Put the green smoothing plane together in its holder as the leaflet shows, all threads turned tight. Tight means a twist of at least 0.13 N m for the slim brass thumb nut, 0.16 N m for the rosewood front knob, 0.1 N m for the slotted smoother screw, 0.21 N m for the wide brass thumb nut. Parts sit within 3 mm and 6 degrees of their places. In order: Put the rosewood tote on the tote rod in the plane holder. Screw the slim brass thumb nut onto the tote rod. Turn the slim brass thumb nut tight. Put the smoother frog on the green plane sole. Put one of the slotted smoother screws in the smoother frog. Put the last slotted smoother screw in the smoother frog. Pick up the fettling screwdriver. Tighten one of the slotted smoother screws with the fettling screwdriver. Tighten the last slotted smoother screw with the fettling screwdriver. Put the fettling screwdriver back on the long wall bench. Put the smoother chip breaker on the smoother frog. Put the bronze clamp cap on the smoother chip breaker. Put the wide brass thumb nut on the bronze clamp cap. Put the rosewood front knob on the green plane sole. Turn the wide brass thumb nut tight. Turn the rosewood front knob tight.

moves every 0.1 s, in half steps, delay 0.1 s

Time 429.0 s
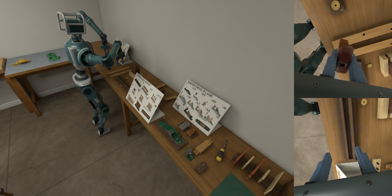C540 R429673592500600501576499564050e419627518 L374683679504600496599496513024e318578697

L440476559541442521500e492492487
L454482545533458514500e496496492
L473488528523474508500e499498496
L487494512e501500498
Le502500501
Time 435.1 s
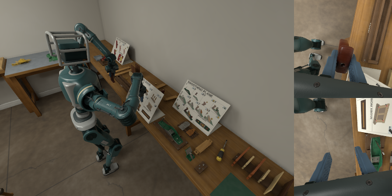C540 R484674443500600500577500563050e474627370 L416678544483595526583500556024e372576546

hold
B500499500
B500498499
B500496500
B500494500
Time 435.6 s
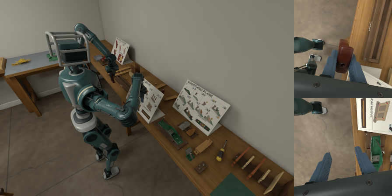C540 R485674442500600500577500564050e475627368 L416678543483595526583500556024e372576545

B501491500
B501489500
B501487500
B501485500
B501483500
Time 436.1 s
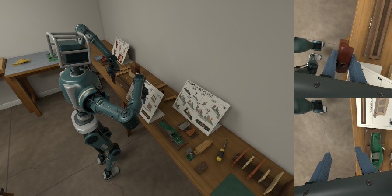C540 R488674438500600500577500564050e478627364 L420678539483595526583500556024e375576541

B501481500
B502479500
B502477500
B502475500
B502473500
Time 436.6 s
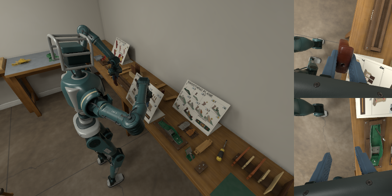C540 R496674428500600500577500564050e487627353 L427678529483595526583500556024e384576530

B502472500
B502471500
B503469500
B503467500
B503466500
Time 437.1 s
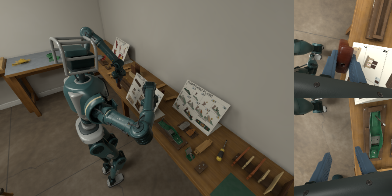C540 R505674417500600500577500564050e495627343 L436678518483595526583500556024e392576520

B502465500
B502464500
B503463500
B503463500
B503462501
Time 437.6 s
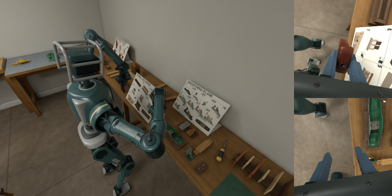C540 R517674401500600500577500564050e507627328 L448678503483595526583500556024e404576505

B503461501
B503460500
B503460500
B503460500
B503460500
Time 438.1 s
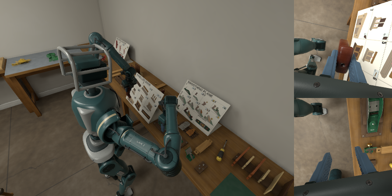C540 R531674385500600500577500564050e521627311 L462678486483595526583500556024e418576488

B504460500
B504460500
B503461500
B503461500
B503462500
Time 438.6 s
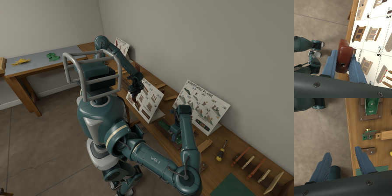C540 R545674367500600500577500564050e535627294 L476678469483595526583500556024e431576470

B503462500
B503463500
B503464500
B502465500
B502466500
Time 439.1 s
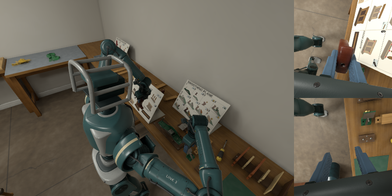C540 R557674351500600500577500564050e548627278 L489678452483595526583500556024e444576454

B503467500
B503468500
B502470500
B502472500
B502473500
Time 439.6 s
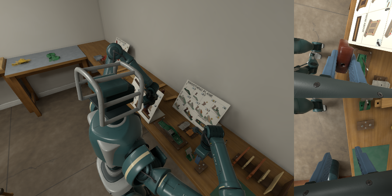C540 R569674337500600500577500564050e559627264 L500678438483595526583500556024e456576440

B502474500
B502476500
B502479500
B501481500
B501483500
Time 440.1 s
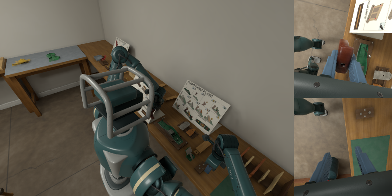C540 R577674326500600500577500564050e567627253 L508678428483595526583500556024e464576430

B501484500
B501486500
B501489500
B501491500
B501493501
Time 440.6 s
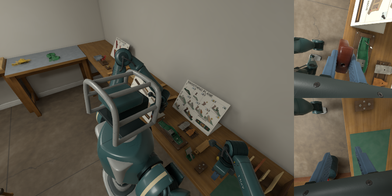C540 R582674320500600500577500564050e572627247 L513678421483595526583500556024e469576423

B501495501
hold
hold
hold
R499506502500464500500 L515504512e512510513
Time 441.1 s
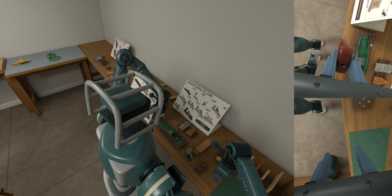C540 R584674319500600500577500564050e574627245 L515678420483595526583500556024e471576422

R501514504500426500500 L534510523e525520526
R502516507500412500500 L551514535e535530532
R499514508502412501500 L563516544500498500500e541538534
R500514506502414501500 L568518548e543552547
R501514504500414500500 L570520548e539564558
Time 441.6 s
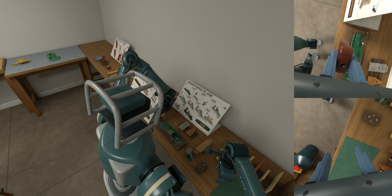C540 R584677320500600500527500596050e575627246 L525681427482595525582500557024e478582428

R500514506500412500500 L562522546e533566556
R500514506502412501500 L550526539501498498500e526562547
R500516506502414501500 L525528526e514552539
R501516504502414501500 L504526512e502538530
R498514506500412500500 L499516504
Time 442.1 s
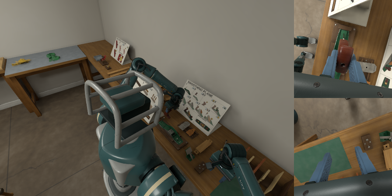C540 R584681322500600500448500585050e576628248 L539687438482595525581500558024e486599442

R498514506500412500500
R501514504502414501500
R501514504502414501500e502500505
R500516506502412501500e504498508
R500514506502412501500e503500503
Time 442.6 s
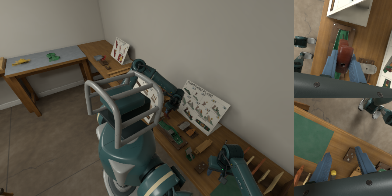C540 R584685323500600500402500519050e577629249 L539689439482595525581500558024e486601444

R501514504500414500500
R501514504500414500500
R500516506502412501500
R500514506502412501500
R500514506500414500500e506500508
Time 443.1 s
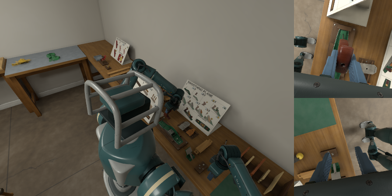C540 R584689325500600500420500440050e579630251 L539689439482595525581500558024e486601444

R500516506500414500500e504494506
R500516506502412501500
R500514506502412501500
R501514504500414500500
R500514506500414500500
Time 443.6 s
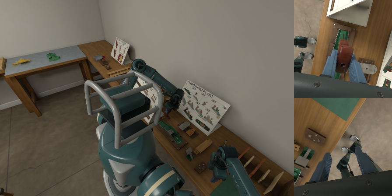C540 R584693326500600500490500400050e580631252 L539689439482595525581500558024e486601444

R500514506502416501500e503500503
R501512504502422501500
R501508503500452500500
R499504502500484500500
hold
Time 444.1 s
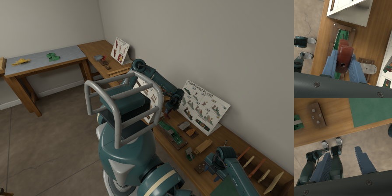C540 R584696328500600500556500417050e581632254 L539689439482595525581500558024e486601444

hold
L496510505e498516512
L495522509502502501500e498530523
L495524509e499530521
L495520507e499522515
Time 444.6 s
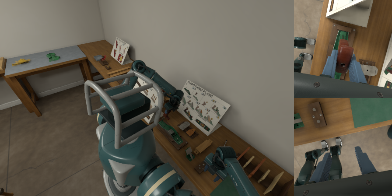C540 R584696328500600500556500417050e581632254 L538693440482595526582500557024e485604446

L496514505e498518512
L499510504e498518512
L499510502e499516510
L499510504e499518510
L497510503e499518510
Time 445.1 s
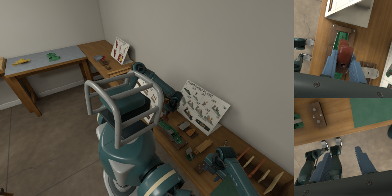C540 R584696328500600500556500417050e581632254 L537697441482595526582500557024e485610450

L497508501e499518510
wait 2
L500500500
hold
L499502502
L495520507
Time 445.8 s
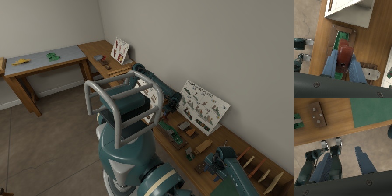C540 R584696328500600500556500417050e581632254 L537698441482595526582500557024e484613452

L492538512e500530513
L491550514e498542518
L490552516e498542516
L490552516e499542515
L489550513e496548516
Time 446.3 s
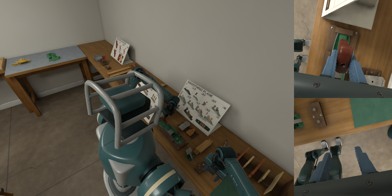C540 R584696328500600500556500417050e581632254 L535709444482595526582500557024e484620455

L492542512e496536511
L494532511e495530509
L495522507e495530509
L496516505e495524507
R500500500 L496514505
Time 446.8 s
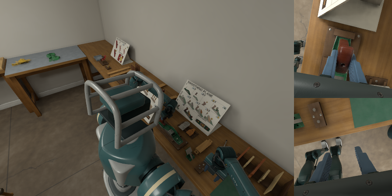C540 R584696328500600500556500417050e581632254 L533719447482595526582500557024e482631459

L497512503
hold
L499502502
hold
hold
L500500500502500501527
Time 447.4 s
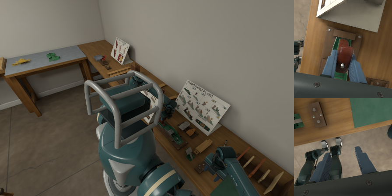C540 R584696328500600500556500417050e581632254 L533721448482595526582500557024e482633459

hold
L500500500
hold
hold
hold
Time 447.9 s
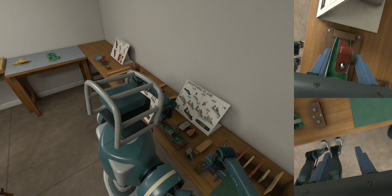C540 R584696328500600500556500417050e581632254 L533721448482595527582499557051e482633459

L501496498
L504482495
L508464490
L509450486
L510446484
L508456488
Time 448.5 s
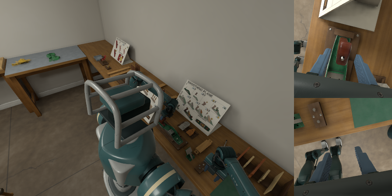C540 R584696328500600500556500417050e581632254 L534714446482595527582499557051e482629459

L505470491
L502484494
hold
hold
hold
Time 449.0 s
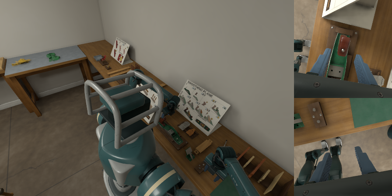C540 R584696328500600500556500417050e581632254 L535707444482595527582499557051e482626458

L502478505496500499500
L504454512491500495500
L507432517488500492500
L508418520488500492500
L510410520486500491500e461468503
L509410522484500490500
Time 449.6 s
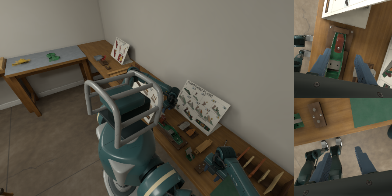C540 R584696328500600500556500417050e581632254 L537693447487597519582500557051e475622459

L509408522484502490500
L510410520486502491500
L508414520488500492500
L507422517488500492500
L506440513489500494500
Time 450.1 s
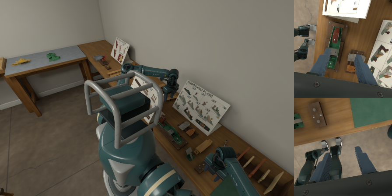C540 R584696328500600500556500417050e581632254 L539668453496600506582500557051e467616460

L505460510493500495500
L502480505
hold
hold
hold
